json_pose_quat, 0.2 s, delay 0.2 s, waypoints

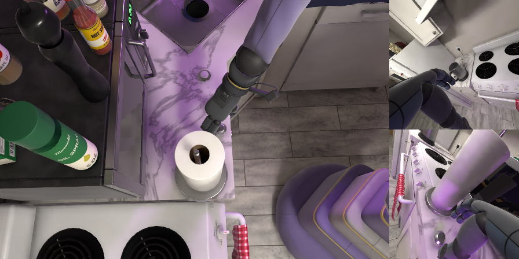R 255 -599 76, 1 2 -100, 100 -10 0, 60, tips 17 3 106, 26 78 107, 7 78 107. L 436 -49 511, 0 0 -100, -100 0 0, 83, tips 17 11 104, 26 -92 107, 7 -92 107. Camera 458 -449 800, -18 -25 -95, -69 72 -5
{"right": {"position": [0.255, -0.599, 0.076], "rotation": [0.005, -0.741, -0.671, -0.008], "gripper": 0.060, "thumb": [0.017, 0.003, 0.106], "index": [0.026, 0.078, 0.107], "middle": [0.007, 0.078, 0.107]}, "left": {"position": [0.436, -0.049, 0.511], "rotation": [0.001, 0.708, -0.706, -0.001], "gripper": 0.083, "thumb": [0.017, 0.011, 0.104], "index": [0.026, -0.092, 0.107], "middle": [0.007, -0.092, 0.107]}}

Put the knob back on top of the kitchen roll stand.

{"right": {"position": [0.255, -0.599, 0.070], "rotation": [0.003, -0.734, -0.679, 0.005]}, "left": {"rotation": [0.000, 0.708, -0.706, -0.001]}}
